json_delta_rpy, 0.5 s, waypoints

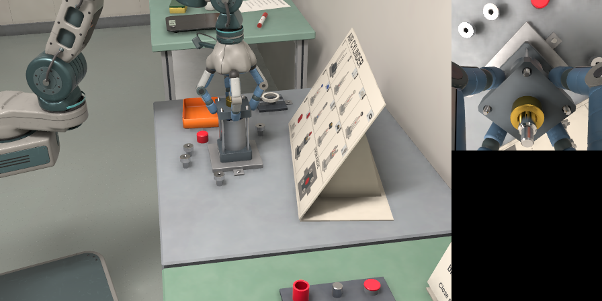R 557 -305 142, 0 0 -100, 97 -25 0, 69, tips 0 -44 156, 45 0 157, 0 44 157, -44 0 157. Base. Camera 98 -1490 767, 30 81 -51, 93 -37 -4

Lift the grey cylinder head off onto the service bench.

{"arm": {"position": {"x": -0.4, "y": -1.1, "z": 69.7}, "rotation": {"roll": 0.0, "pitch": -0.1, "yaw": 0.0}, "grip": 0.34, "thumb": {"thumb_x": 0.0, "thumb_y": 20.9, "thumb_z": -6.7}, "index": {"index_x": -33.1, "index_y": 0.0, "index_z": -12.9}, "middle": {"middle_x": 0.0, "middle_y": -33.0, "middle_z": -12.0}, "ring": {"ring_x": 33.1, "ring_y": 0.0, "ring_z": -12.9}}, "base": {"forward": 0.1, "left": 0.0, "turn_left": 0.0}}
